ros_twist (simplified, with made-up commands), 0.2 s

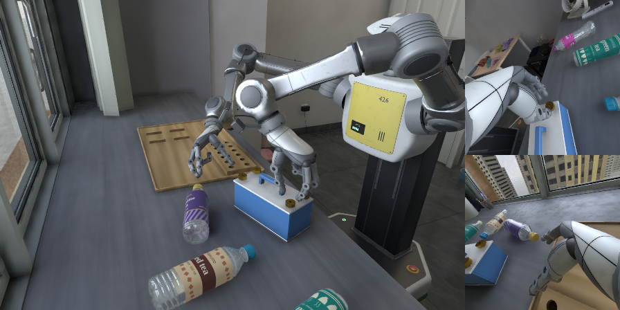R 703 -100 57, -7 76 -65, 100 1 -10, 104, tips 9 -9 133, 26 110 136, 7 112 135, -11 44 71. L 665 228 135, 0 1 -100, 50 -87 0, 28, tips 15 -29 134, 26 -73 135, 7 -72 136, -11 -43 71. Base. Camera 1076 702 521, -43 -79 -43, -88 48 0

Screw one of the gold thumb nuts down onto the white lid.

right_twist: {linear: {x: 0.005, y: 0.020, z: -0.042}, angular: {x: 0.27, y: -0.24, z: 0.56}}
right_gripper: {position: 0.104}
right_thumb: {thumb_x: 0.000, thumb_y: 0.000, thumb_z: 0.000}
right_index: {index_x: 0.000, index_y: 0.000, index_z: 0.000}
right_middle: {middle_x: 0.000, middle_y: 0.000, middle_z: 0.000}
right_ring: {ring_x: 0.000, ring_y: 0.000, ring_z: 0.000}
left_twist: {linear: {x: 0.000, y: 0.000, z: 0.000}, angular: {x: 0.00, y: 0.00, z: 0.00}}
left_gripper: {position: 0.028}
left_thumb: {thumb_x: 0.000, thumb_y: 0.000, thumb_z: 0.000}
left_index: {index_x: 0.000, index_y: 0.000, index_z: 0.000}
left_middle: {middle_x: 0.000, middle_y: 0.000, middle_z: 0.000}
left_ring: {ring_x: 0.000, ring_y: 0.000, ring_z: 0.000}
cmd_vel: {linear: {x: 0.000, y: 0.000}, angular: {z: 0.00}}
